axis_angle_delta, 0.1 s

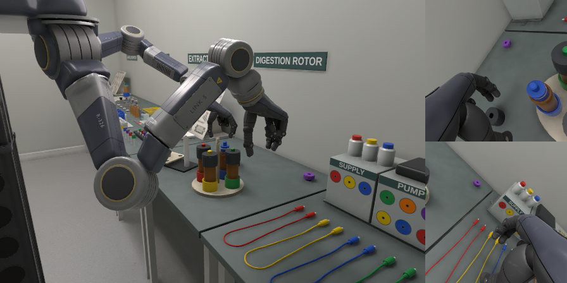R 452 -380 1032, 0 0 -100, 99 15 0, 57, tips 15 10 124, 24 83 125, 6 83 125, -10 40 66, -21 39 60. L 604 47 943, -1 1 -100, -88 47 1, 60, tips 15 -10 124, 23 -84 125, 7 -85 125, -10 -41 66, -21 -39 60. Base. Camera 27 -891 1245, 48 83 -29, 87 -50 -1

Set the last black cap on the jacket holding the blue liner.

right position: 0.0 0.0 0.0; gripper: 5.7; thumb: 0.0 0.0 0.0; index: 0.1 0.0 0.0; middle: 0.0 0.0 0.0; ring: 0.0 0.0 0.0; little: 0.0 0.0 0.0
left position: 3.7 1.8 -3.1; rotation: -0.08 -0.21 0.97 2.1; gripper: 6.0; thumb: 0.0 0.0 0.0; index: 0.0 0.0 0.0; middle: 0.0 0.0 0.0; ring: 0.0 0.0 0.0; little: 0.0 0.0 -0.1
base: 0.0 0.0 0.0
